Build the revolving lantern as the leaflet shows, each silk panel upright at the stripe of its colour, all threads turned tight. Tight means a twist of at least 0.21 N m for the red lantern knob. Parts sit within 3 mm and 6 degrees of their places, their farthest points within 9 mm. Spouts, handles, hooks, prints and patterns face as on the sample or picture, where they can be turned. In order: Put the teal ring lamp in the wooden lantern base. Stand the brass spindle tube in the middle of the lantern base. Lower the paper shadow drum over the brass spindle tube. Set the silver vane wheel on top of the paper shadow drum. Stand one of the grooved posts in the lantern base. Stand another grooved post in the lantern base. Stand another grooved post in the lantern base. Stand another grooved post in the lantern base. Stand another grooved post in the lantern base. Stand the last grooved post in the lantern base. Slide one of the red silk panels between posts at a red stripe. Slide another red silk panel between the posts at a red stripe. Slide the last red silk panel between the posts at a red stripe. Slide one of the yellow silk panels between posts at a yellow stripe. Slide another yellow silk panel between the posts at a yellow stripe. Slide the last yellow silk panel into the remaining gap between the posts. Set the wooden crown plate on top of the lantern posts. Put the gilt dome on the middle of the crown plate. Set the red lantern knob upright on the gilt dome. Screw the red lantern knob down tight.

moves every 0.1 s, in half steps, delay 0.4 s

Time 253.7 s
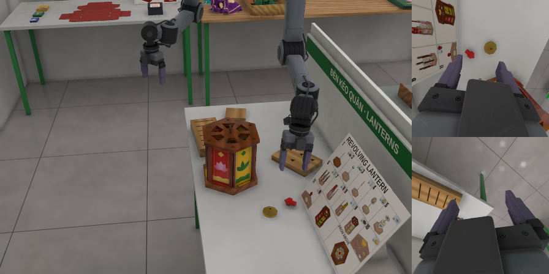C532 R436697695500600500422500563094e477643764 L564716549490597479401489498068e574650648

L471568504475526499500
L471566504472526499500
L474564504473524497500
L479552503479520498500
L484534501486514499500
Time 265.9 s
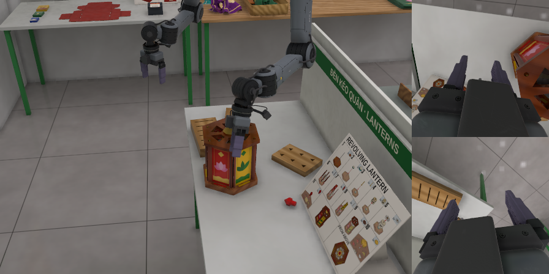C532 R436697695500600500422500563094e478643764 L518702552486594470495529595050e582648638

L580572511508524476500
L581572518508524476500
L578570521508524476500
L578570526510524475500
L571568528511522476500
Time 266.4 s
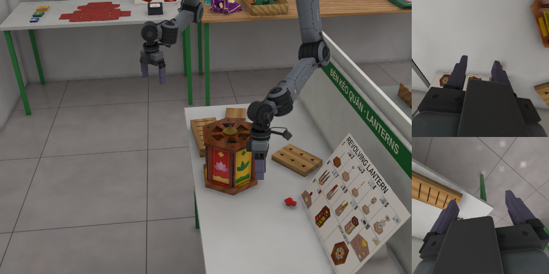C532 R436697695500600500422500563094e477643764 L540722549504597476525523594050e593644629

L557554524509518483500
L540536518506512489500
L522518510503506492500
hold
L499500499
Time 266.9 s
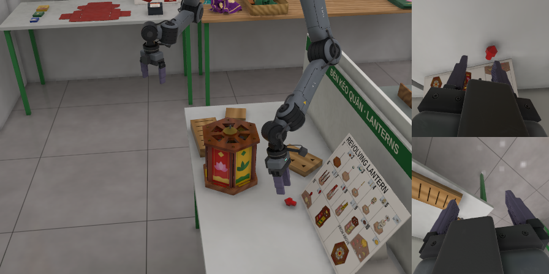C532 R436697695500600500422500563094e477643764 L562742556522596482549506587050e599641623

hold
L499504501500500500493
L499520501501502501500
L499538501501504501500
L499546499
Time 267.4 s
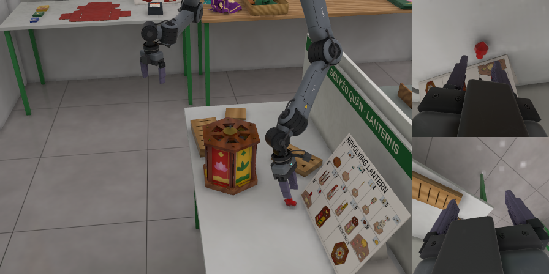C532 R436697695500600500422500563094e477643764 L568747558526595483554500584050e599640621

L499544499
L497534500499500501500
L500522500
L501510501
L500502500
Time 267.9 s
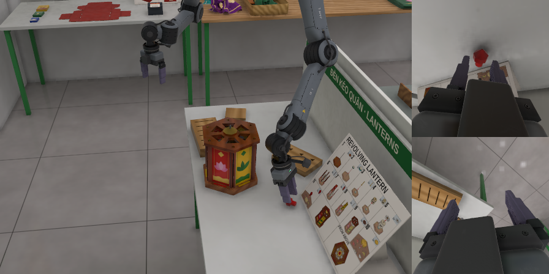C532 R436697695500600500422500563094e477643764 L568753558526595483556500583043e593640619

hold
hold
L500500500500500500494
hold
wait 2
L500500500500500500494
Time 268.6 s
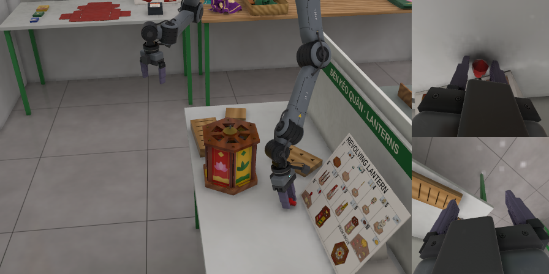C532 R436697695500600500422500563094e477643764 L567760558525595483556500583043e588641617

hold
L500500500500500500494
hold
L500500500500500500494
hold
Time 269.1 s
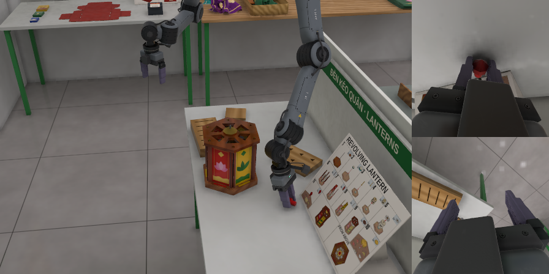C532 R436697695500600500422500563094e477643764 L567760558525595483556500583031e588641617

hold
L499480499
L492458494498498504500
L475452482494492511500
L455452468489486518500
L438452459486484523500
L436452456483482526500
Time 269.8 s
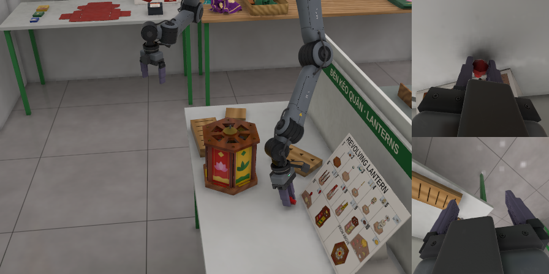C532 R436697695500600500422500563094e477643764 L567757558525595482556501583030e590641618

L434452460485482528500e496506517
L431450463486482529500
L430450464487482528500
L429448467487482528500
L428448471489484529500
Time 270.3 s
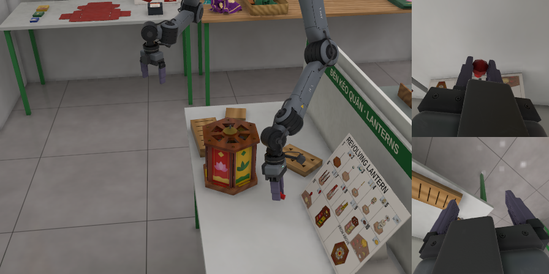C532 R436697695500600500422500563094e477643764 L553743548509596473541521589030e595641621

L426450478490484531500
L424448482491484532500
L423448486493484531500
L424448493493484531500
L424448499494484532500
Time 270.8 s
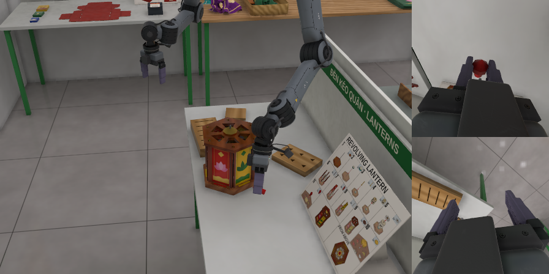C532 R436697695500600500422500563094e478643764 L533729539488592462518539590030e592643624

L426450508497486532500
L424448512497486532500
L427446518497486532500e470512538
L428446522498486534500e470512544
L432448529498488534500
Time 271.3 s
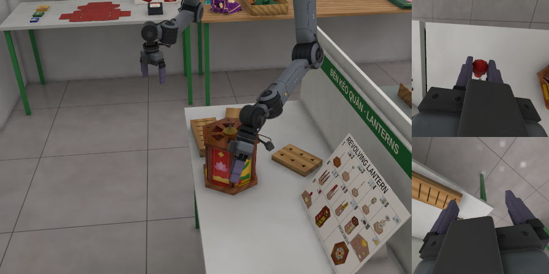C532 R436697695500600500422500563094e478643764 L512714537468582454490546588030e586646630

L433448534498490534500
L437454541501490534500
L440462547503492536500
L444472551503492536500
L448478553504492534500
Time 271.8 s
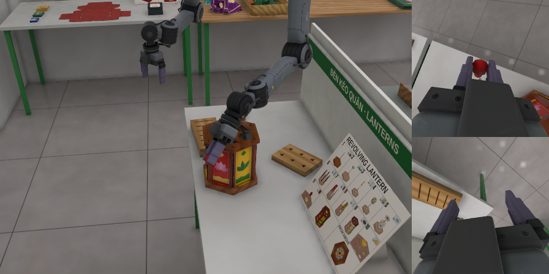C532 R436697695500600500422500563094e477643764 L494701543451570448467541585030e578649640

L448478553505494536500
L449478554505494536500
L453478556505496536500
L458478555505498533500e481494547
L470484544504498526500
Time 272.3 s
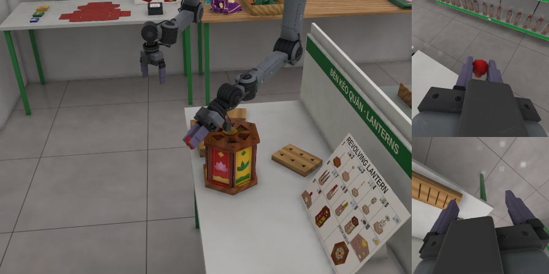C532 R436697695500600500422500563094e477643764 L476690557434550444448522582030e572650654

L479488530503498519500
L488494516
L496498504500500503500
L500500500
hold
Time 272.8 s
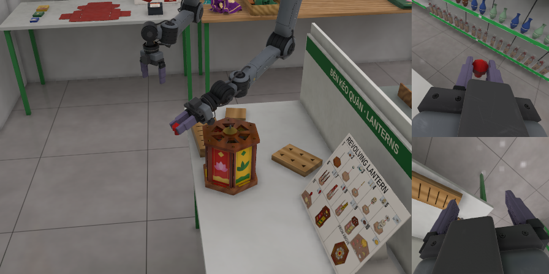C532 R436697695500600500422500563094e477643764 L465685571424532444441502581030e567648666

hold
Le512502489
Le519504483
hold
hold
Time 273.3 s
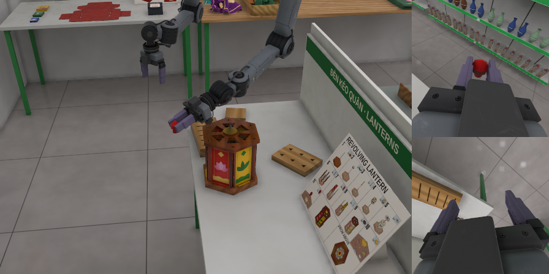C532 R436697695500600500422500563094e477643764 L464684572423530444441500581030e566648668

hold
B498498500
B491491500
B480481499
B470472499
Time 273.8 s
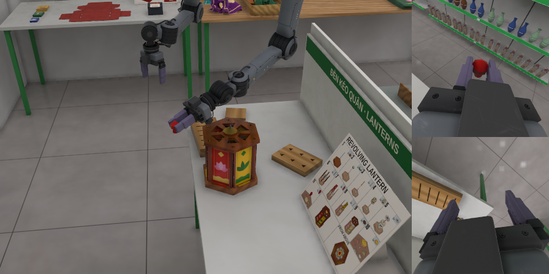C532 R436697695500600500422500563094e478643764 L464684572423530444441500581030e569649666

B463465499
B460461499
L499500501 B459460499
B460461499
B465466499
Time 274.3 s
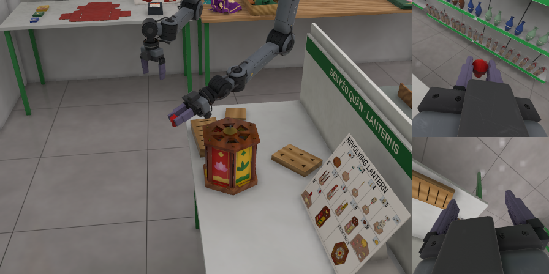C532 R435697709500600500422500563094e477643775 L463684586423530444441500581030e568649676

B473474499
B484484499
B494494500
hold
hold
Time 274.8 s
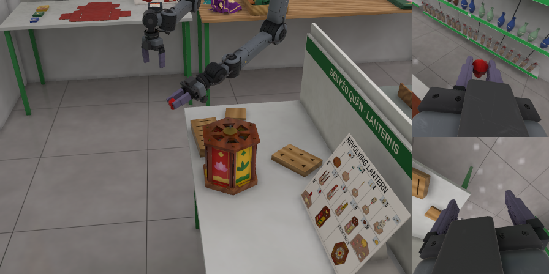C532 R432697740500600500423500563094e474643806 L459685616423530444441500581030e565649706

hold
hold
hold
hold
L524504491500494500500
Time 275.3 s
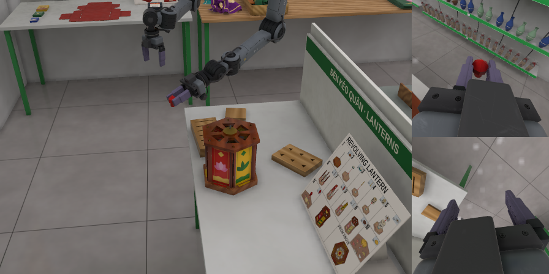C532 R432697743500600500423500563094e474643811 L459684619423530444441500581030e565649712

L553508481500488500500
L578512473500484500500
L591514466500480500500
L596514466500478500500
L596514466500478500500
L598514465500476500500
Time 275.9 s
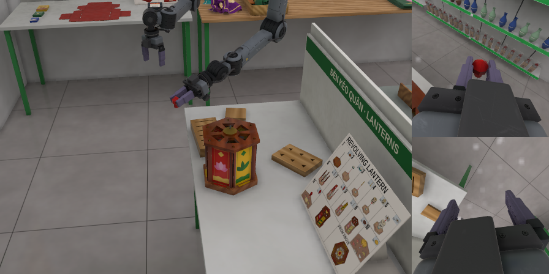C532 R431697743500600500423500563094e474643811 L465685618425531441438500578030e567648714

L598514465500476500500
L596514466500478500500
L592514468500480500500
L573510474499484501500
L550508484500488500500
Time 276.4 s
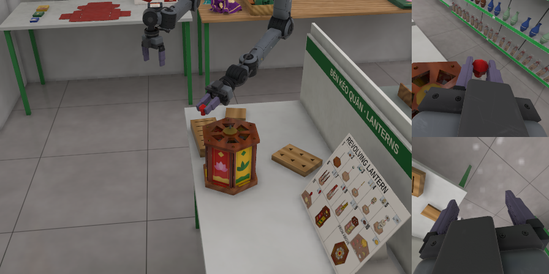C532 R432697743500600500423500563094e474643812 L491689608439531427423500564030e575647719

L524504491
L506502497500498500500
L500500500
hold
hold
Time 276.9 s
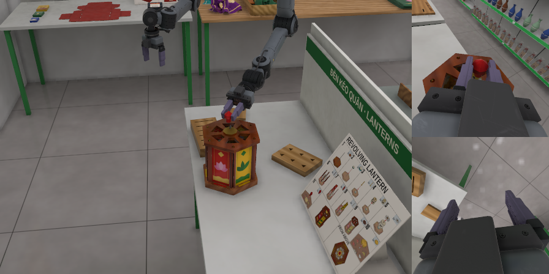C532 R432697743500600500423500563094e474643811 L513692601452530418414500550030e580646722

hold
L500502500
L500508500499500499500
L500510500
L501512501
L500512500
L500510500
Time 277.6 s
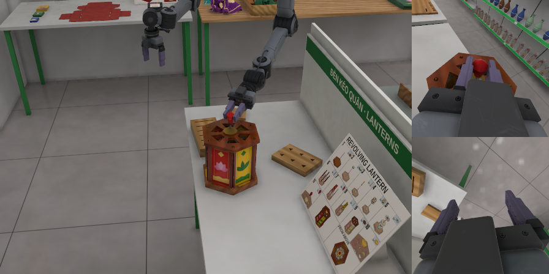C532 R432697743500600500423500563094e474643812 L514693600453531417413500550030e580646722

L500510500
L500512500
L500512500
L500510500
hold
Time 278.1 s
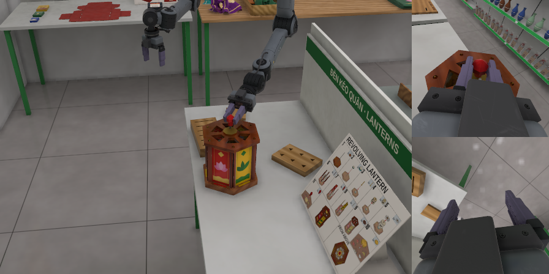C532 R432697743500600500423500563094e474643812 L514696600453530417413501550030e579647721

hold
L500500500
hold
hold
hold
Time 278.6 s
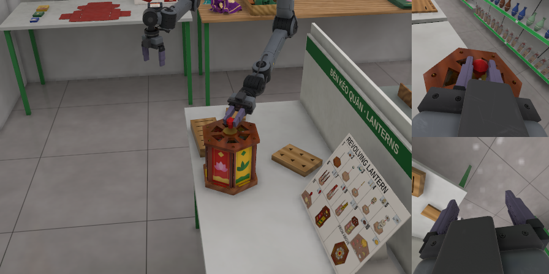C532 R432697743500600500423500563094e474643812 L514698600453530417413501550030e579647720

hold
hold
L500500500500500500514
hold
hold
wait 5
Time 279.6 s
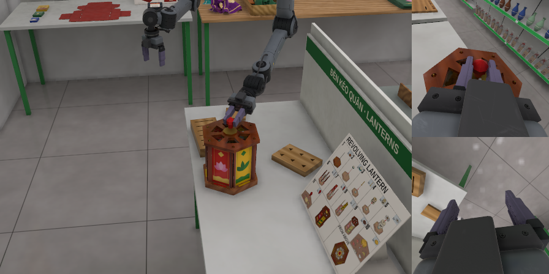C532 R432697743500600500423500563094e474643812 L514698600453530417413501550031e579647720

L500500500506500497500
L500502500513500494500
L500502500520500490500
L501502501526500484500
L501502501531500483500
L501502501532500482500
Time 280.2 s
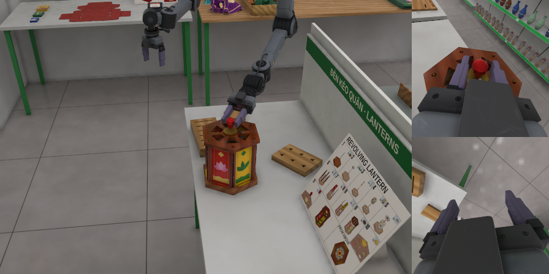C532 R432697743500600500423500563094e474643812 L514698600453533418413500550044e579647720

L501502501532500482500
L501502501532500482500
L501502501532500482500
L501502501532500482500
L501502501532500482500
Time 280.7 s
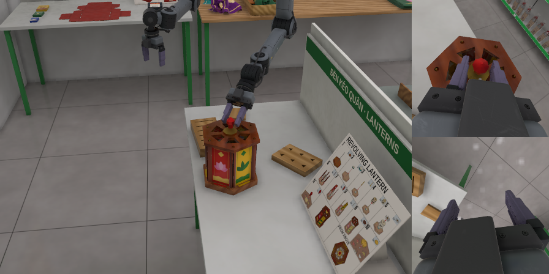C532 R432697743500600500423500563094e474643812 L514699601460560431413500550044e578647718

L501502501532500482500
L500502503532500482500
L500502503532500482500
L501500501532500482500
L501500501532500482500
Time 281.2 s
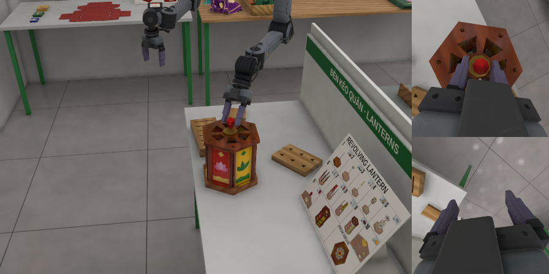C532 R432697743500600500423500563094e474643812 L515699601473584453413500550044e573649708

L501502501532500482500
L503502503532500482500
L501500504526500484500
L501498501519500488500
L501500501513500494500
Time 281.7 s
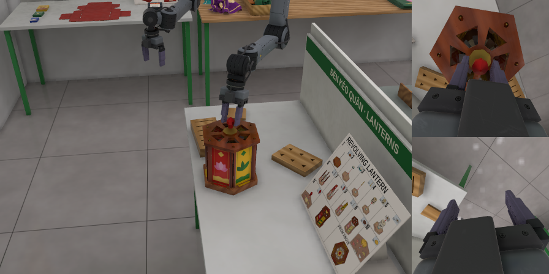C532 R432697743500600500423500563094e474643812 L515700602489598481413500550044e566649693

L500500500506500497500
hold
hold
hold
hold
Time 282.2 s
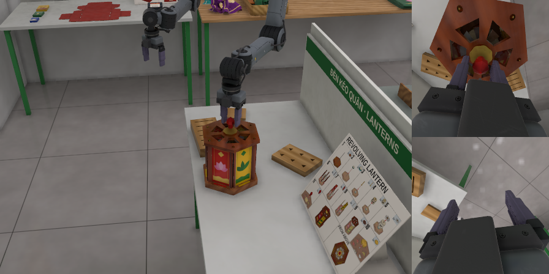C532 R432697743500600500423500563094e474643812 L515700602500600500413500550044e560647681

L499500501500492500500
L499500501500456500500
L500500500500418500500
L501500499500400500500
L500500500500398500500
L500500500500400500500
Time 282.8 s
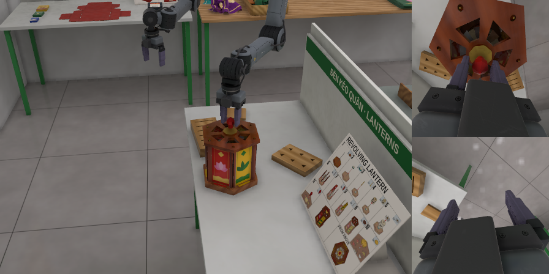C532 R432697743500600500423500563094e474643812 L515700602500600500410500544044e560647681

L500500500500400500500
L500500500500398500500
L499500499500398500500
L500500500500398500500
L500500500500398500494
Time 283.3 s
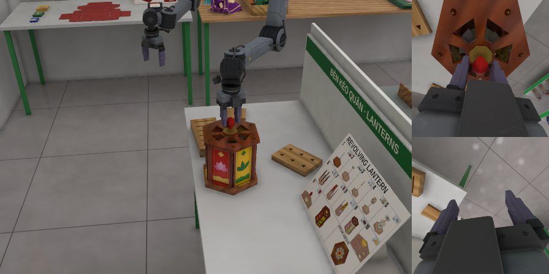C532 R432697743500600500423500563094e474643812 L515700602500600500412500453044e560646679

L500500500500398500500
L500500500500406500500
L500500500501444499500
L500500500501482499500
L500500500500498500494
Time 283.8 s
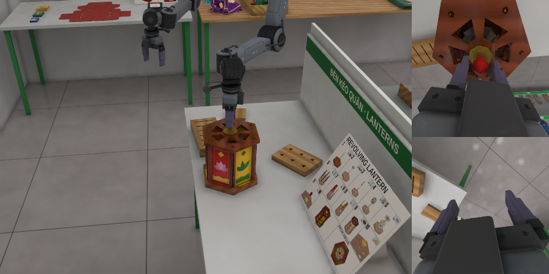C532 R432697743500600500423500563094e474643812 L515700602500600500491500400044e559645675

L500500500
L500500500500500500494
L500500500500508500500
L500500500500544500500
L500500500500580500500
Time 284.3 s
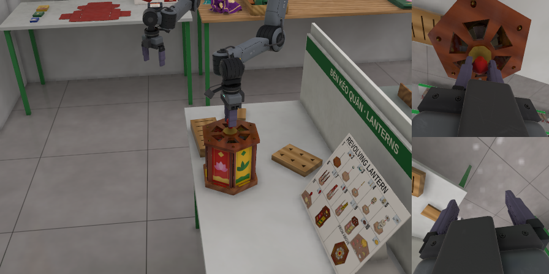C532 R432697743500600500423500563094e474643812 L515700602500600500526500404032e557644672

L500500500500598500494
L500500500500600500500
L500500500500600500500
L500500500500600500500
L500500500500600500500
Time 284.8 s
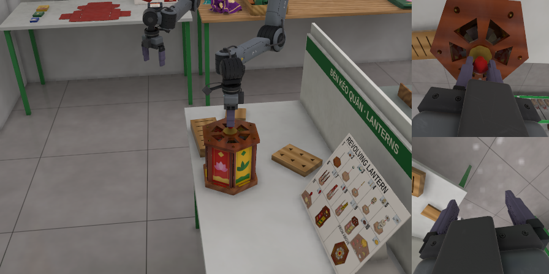C532 R432697743500600500423500563094e474643812 L515700602500600500485500401030e558645674

L500500500500600500500
L500500500500598500500
L500500500500598500500
L500500500500600500500
L500500500500600500500
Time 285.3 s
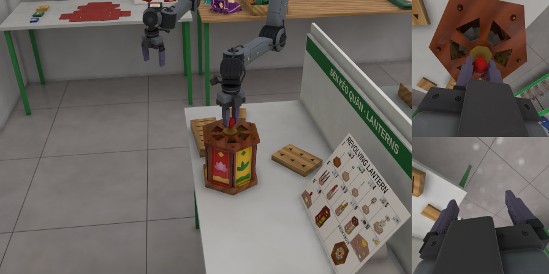C532 R432697743500600500423500563094e474643812 L515700602500600500410500457030e560646678

L500500500500600500500
L500500500500600500500
L500502500500600500500
L500502500500600500500
L500502500500600500500
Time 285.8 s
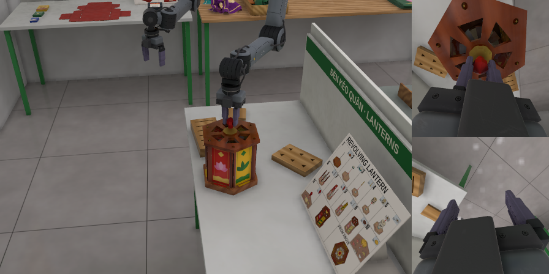C532 R432697743500600500423500563094e474643812 L515700602500600500413500549030e560647681

L500502500500598500500
L500502500500598500500
L500502500500600500500
L500502500500600500500
L500502500500600500500
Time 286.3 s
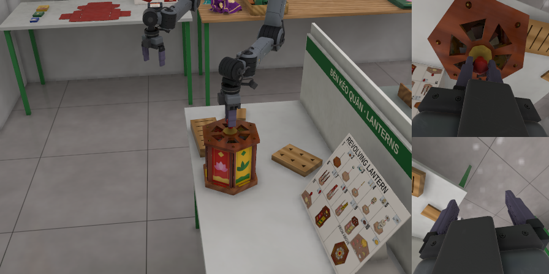C532 R432697743500600500423500563094e474643812 L515700602500600500490500600030e558647681

L500502500500600500500
L500502500500600500500
L500502500500600500500
L500502500500592500500
L500502500500558500500
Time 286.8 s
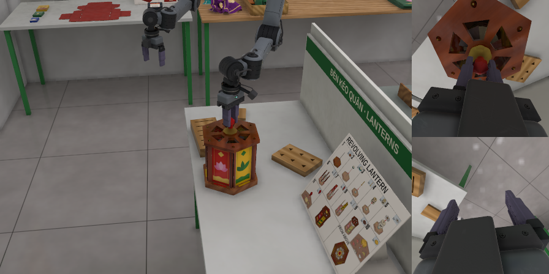C532 R432697743500600500423500563094e474643812 L515700602500600500576500565030e556645678

hold
hold
L500502500500498500511
hold
hold
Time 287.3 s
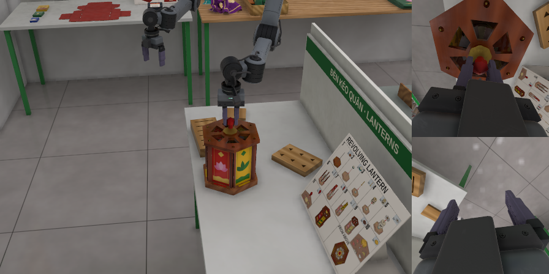C532 R432697743500600500423500563094e474643812 L515700602500600500600500498030e553644673

hold
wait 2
L500498500500492500500
L500500500500456500500
L500500500500418500500
L500500500500400500500
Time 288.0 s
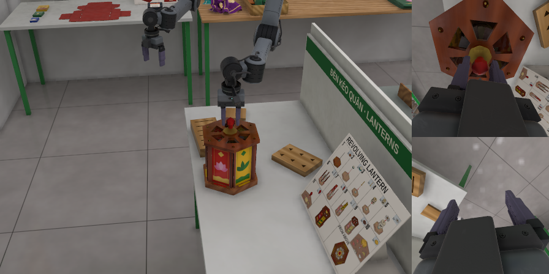C532 R432697743500600500423500563094e474643812 L515700602500600500600500497041e553644673

L499500499500398500500
L500500500500398500500
L500500500499398499500
L500500500499398499500
L500500500500400500500
